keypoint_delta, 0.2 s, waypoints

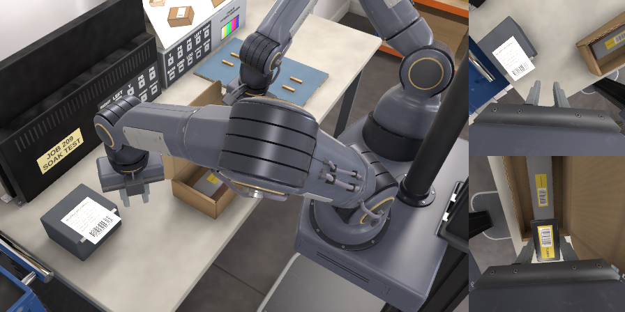R 48 766 805, -10 99 6, -83 -12 55, 49. L -172 714 539, -6 99 9, 95 3 31, 26. Base. Camera 875, 2 74 68, 100 -3 0

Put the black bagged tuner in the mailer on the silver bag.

R468504451494499502502500499 L500500500500500500500500500 B500500500
